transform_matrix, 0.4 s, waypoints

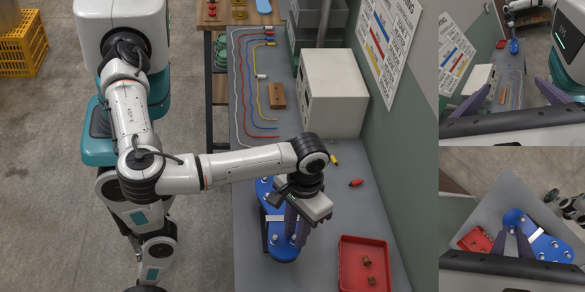R 402 -527 96, 1 1 -100, -48 88 0, 25. L 318 175 362, 18 -73 -66, -98 -14 -12, 128. Base. Camera 185 -1132 956, 6 73 -69, 100 -8 0
right matrix: -0.879 -0.477 0.011 0.402 -0.477 0.879 0.008 -0.527 -0.014 0.001 -1.000 0.096; gripper: 0.025
left matrix: 0.006 -0.984 0.180 0.318 -0.666 -0.138 -0.733 0.175 0.746 -0.115 -0.656 0.362; gripper: 0.128
base: 0.000 0.000 0.000

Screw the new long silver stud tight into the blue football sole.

right matrix: -0.883 -0.469 0.015 0.403 -0.469 0.883 0.003 -0.528 -0.015 -0.005 -1.000 0.102
